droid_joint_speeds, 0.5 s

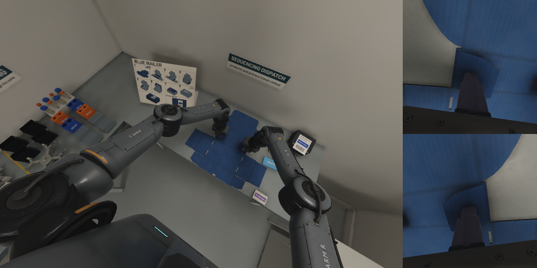R joints 63 2 -97 31 -59 0 -62, 568 -72 829, 0 15 -99, 1 -99 -15, 0. L joints 63 7 -95 36 -59 -2 -61, 567 99 829, 0 -14 -99, 1 -99 14, 0. Torso joints 558. Base. Camera 209 30 1667, 33 20 -92, 53 -85 0

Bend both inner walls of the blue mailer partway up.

[0.10, 0.30, 0.03, 0.45, -0.19, -0.22, 0.14, 1.00, 0.10, 0.27, 0.01, 0.38, -0.18, -0.17, 0.11, 1.00, 0.000, 0.000, 0.000, 0.000]
